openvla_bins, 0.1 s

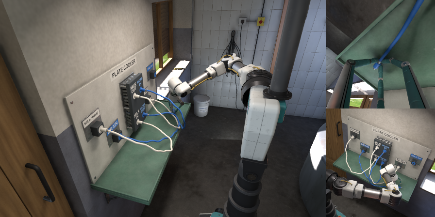R 79 21 1480, 1 60 80, -99 11 -7, 12, tips 0 -14 199, 6 5 200, -14 8 200. Base. Camera 782, -4 -86 -50

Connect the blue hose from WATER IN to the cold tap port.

128 128 128 128 128 128 0 128 123 130 120 129 126 131 129 127 128 128 128
